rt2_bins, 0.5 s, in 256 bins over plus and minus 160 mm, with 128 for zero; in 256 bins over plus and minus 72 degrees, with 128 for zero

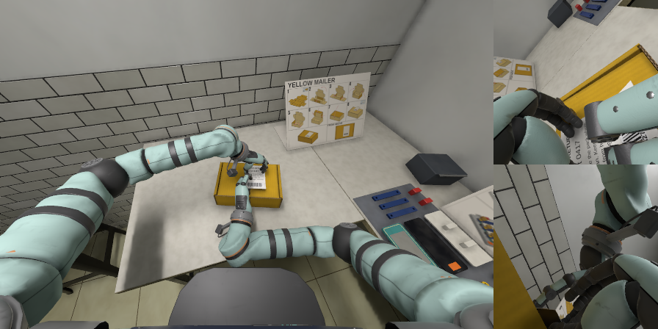R 415 -3 952, 81 -31 -49, 55 12 83, 26, tips 14 18 104, 17 56 105, 3 57 105. L 475 -29 937, 3 0 -100, -32 95 -1, 44, tips 12 -11 104, 18 -69 105, 3 -68 105. Base. Head 0 46. Camera 108 2 1422, 64 0 -77, 0 -100 0

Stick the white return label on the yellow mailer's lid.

0 121 128 129 128 128 128 161 127 130 128 128 128 128 128 128 128 128 128 128 128 128 128 107 129 130 128 128 129 128 128 128 128 128 128 128 128 128
